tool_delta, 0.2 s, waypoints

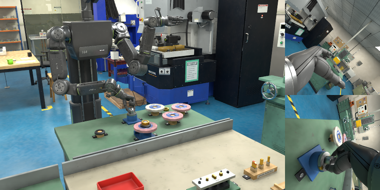R -80 576 1541, 28 88 -37, 79 1 62, 15, tips 13 20 104, 13 57 105, 5 38 53, -9 36 47, -18 35 43. L 242 48 1758, 97 0 -23, -23 2 -97, 81, tips 13 10 103, 18 -89 104, 3 -90 105, -11 -90 102, -24 -88 86. Base. Camera 1498, -1 30 95, 100 2 0

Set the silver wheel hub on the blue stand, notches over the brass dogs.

R500501500500500500486t500523493i504477492m500500501r500500500l500500500 L500499499500500500500 B500500500
